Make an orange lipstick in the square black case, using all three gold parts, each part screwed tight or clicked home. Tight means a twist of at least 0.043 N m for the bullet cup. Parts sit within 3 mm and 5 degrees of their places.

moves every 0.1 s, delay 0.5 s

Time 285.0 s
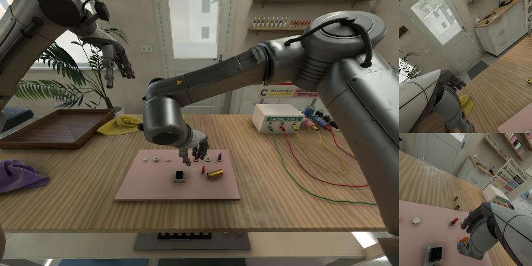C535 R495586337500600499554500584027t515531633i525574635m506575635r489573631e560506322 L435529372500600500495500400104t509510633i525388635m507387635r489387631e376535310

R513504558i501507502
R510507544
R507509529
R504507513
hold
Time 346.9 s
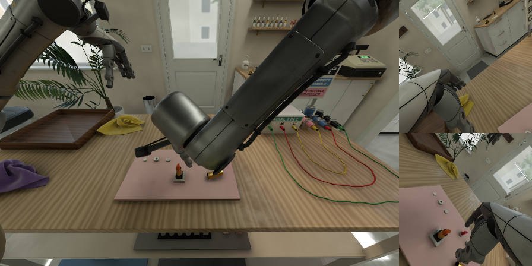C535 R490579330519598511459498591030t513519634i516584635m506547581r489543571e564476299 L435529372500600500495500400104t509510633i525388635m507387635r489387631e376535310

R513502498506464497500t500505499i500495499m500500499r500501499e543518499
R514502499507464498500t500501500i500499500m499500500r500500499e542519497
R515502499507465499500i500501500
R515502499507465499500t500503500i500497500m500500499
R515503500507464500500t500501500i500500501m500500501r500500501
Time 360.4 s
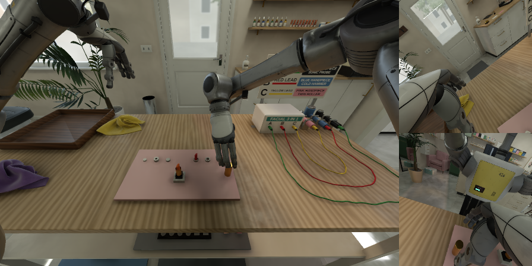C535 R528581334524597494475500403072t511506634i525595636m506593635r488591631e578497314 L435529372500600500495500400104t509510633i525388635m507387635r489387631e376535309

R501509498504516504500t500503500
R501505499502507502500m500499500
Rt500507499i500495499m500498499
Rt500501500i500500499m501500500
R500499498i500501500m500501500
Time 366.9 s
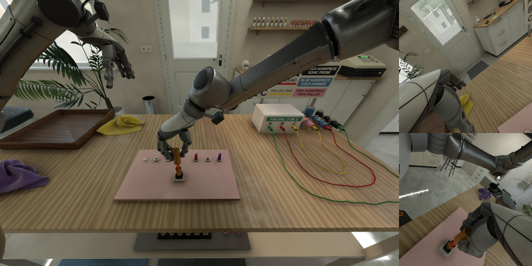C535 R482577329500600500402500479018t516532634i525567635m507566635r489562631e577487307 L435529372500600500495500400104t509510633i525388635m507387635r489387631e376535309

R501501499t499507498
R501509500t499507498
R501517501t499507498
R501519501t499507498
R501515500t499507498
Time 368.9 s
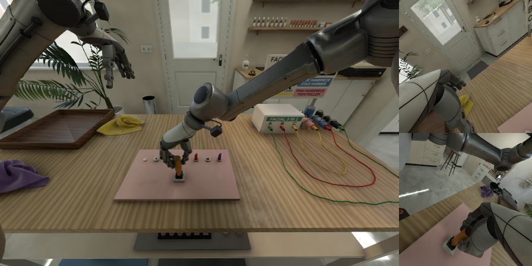C535 R482586330500600500402500479018t516532634i525567635m507566635r489562631e576493312 L435529372500600500495500400104t509510633i525388635m507387635r489387631e376535309

R502507499t500524492i498486496m499493497
R503512499t501530488i498483494m499491496
R503513499t501529488
R502511499t499521493i498486495m500492497r500499500
R502507499t499518494
R502504499t499519494
R501503500t499519494m500493498
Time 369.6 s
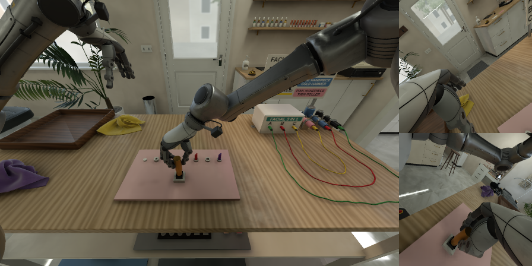C535 R482588330500600500402500479016t516534634i525567635m506566635r489562631e577494313 L435529372500600500495500400104t509510633i525388635m507387635r489387631e376535309

R501504499t499521492
R502505499t500525491i498485495m500492497
R502505499t500527490i497483494
Rt500528489i497482493m500491496
R502502499t500528489
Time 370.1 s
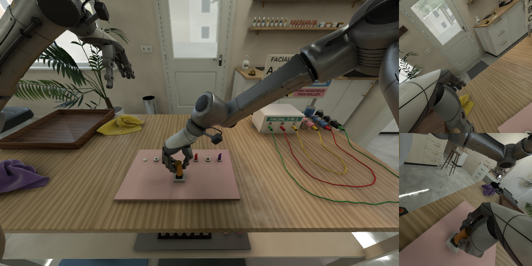C535 R483592330500600500402500479016t516534634i525567635m506565635r489561631e577497314 L435529372500600500495500400104t509510633i525388635m507387635r489387631e376535309

R502500499t500528489
R502497499t500528489
R502494499t500528489
R502494499t500528488
R501495499t500528488
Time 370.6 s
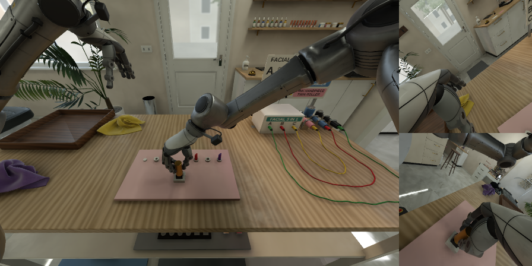C535 R483593330499600500402499480015t516535634i526567635m506565635r489561631e577497315 L435529372500600500495500400104t509510633i525388635m507387635r489387631e376535310

Rt500528488
Rt500528489
Rt500528489
R502499499t500528489
R502501499t500528489
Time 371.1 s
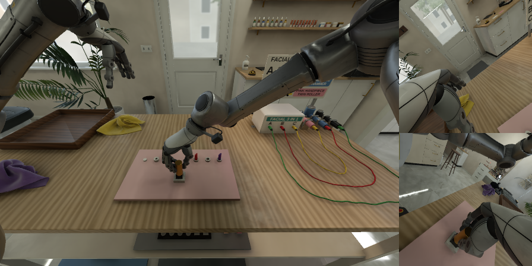C535 R483591330500600500402500479015t516534634i526567635m506565635r489561631e577496314 L435529372500600500495500400104t509510633i525388635m507387635r489387631e376535309

R501503499t500528489
R501504499t499528489
R502504499t499528489
Rt499528489
Rt499528489
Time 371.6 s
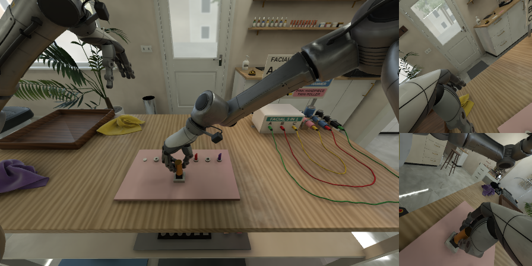C535 R483591330500600500402500479015t516534634i526567635m506565635r489561631e577496314 L435529372500600500495500400104t509510633i525388635m507387635r489387631e376535309

Rt499528489
Rt499528489
Rt499515496i498491497m500495499
Rt500501500i500499500m500499500
Rt500499500i500501500m500501500r500501500
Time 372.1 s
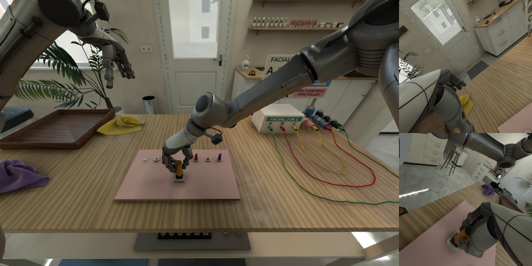C535 R483592330499600500402500480015t516535634i526567635m506565635r489561631e577497314 L435529372500600500495500400104t509510633i525388635m507387635r489387631e376535309

hold
Ri500501500m500501500r500502500
Rt500500499m500501500r500502500
Rt499496500i500505500m500505500r500506500
Rt499491500i499509500m500511500r500510500
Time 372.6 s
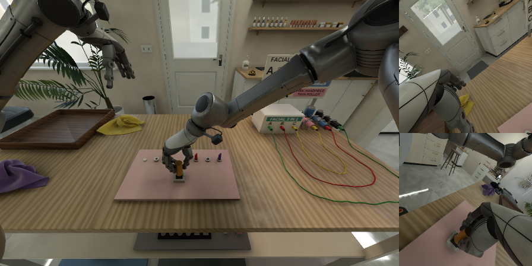C535 R483592330500600500402500480018t516533634i526568635m506566636r489561631e577497314 L435529372500600500495500400104t509510633i525388635m507387635r489387631e376535309

Rt498490500i499512499m500514499r500515500
Rt499493500i499506500m500508500
Rm500502500r500508500
Rr500503500
R501493499
R501484499
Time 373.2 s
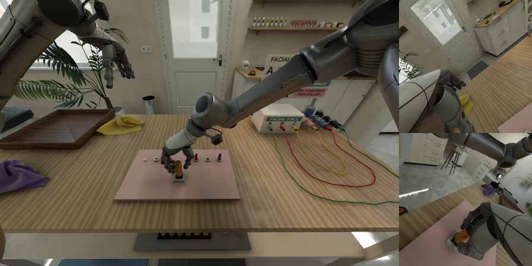C535 R483593330500600500402500479033t515526634i526576635m506575636r488570631e577497314 L435529372500600500495500400104t509510633i525388635m507387635r489387631e376535309

R501472499
R502464499
R508460498
R519460498
R529462497
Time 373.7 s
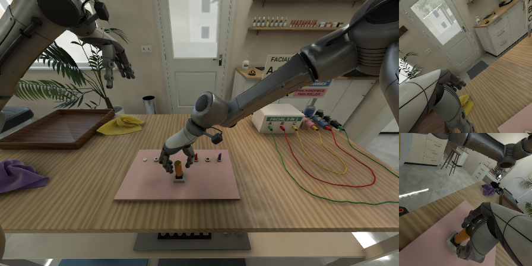C535 R483590330500600500402500479042t514521634i525580635m506580635r488580631e577495313 L435529372500600500495500400104t509510633i525388635m507387635r489387631e376535309

R535466498
R533472498
R526478498
R516486498
hold
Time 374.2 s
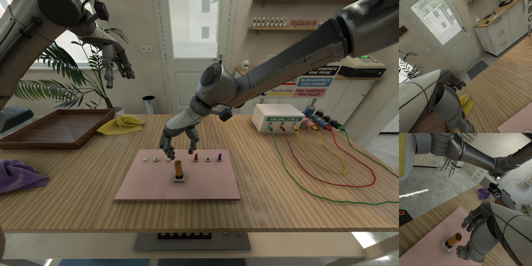C535 R489571330500600501402500479042t514521634i525580635m506580635r488580631e584485303 L435529372500600500495500400104t509510633i525388635m507387635r489387631e376535309

R502499499
hold
hold
hold
hold
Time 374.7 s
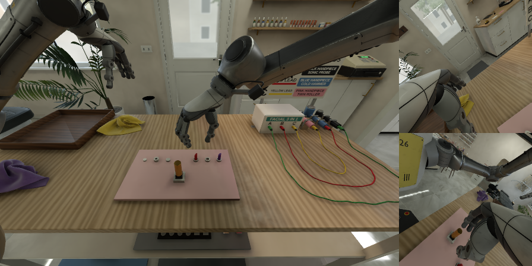C535 R500561329499600500402499479042t514521634i525580635m506580635r488580631e593481295 L434529372500600500495500400104t509510633i525388635m507387635r489387631e376535310

hold
hold
hold
hold
hold
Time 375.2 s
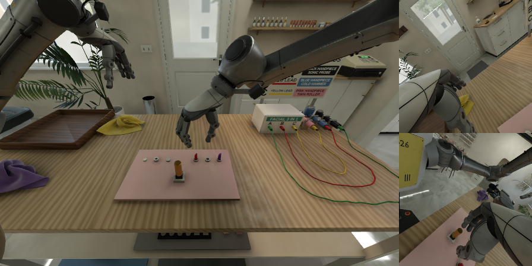C535 R500561329500600500402500479042t514521634i525580635m506580635r488580631e593481295 L434529372500600500495500400104t509510633i525388635m507387635r489387631e376535309

hold
hold
hold
hold
hold
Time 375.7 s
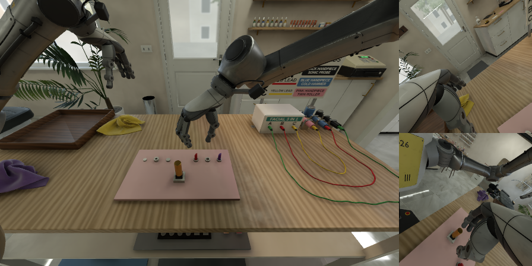C535 R500561329500600500402500479042t514521634i525580635m506580635r488580631e593481295 L434529372500600500495500400104t509510633i525388635m507387635r489387631e376535309

done
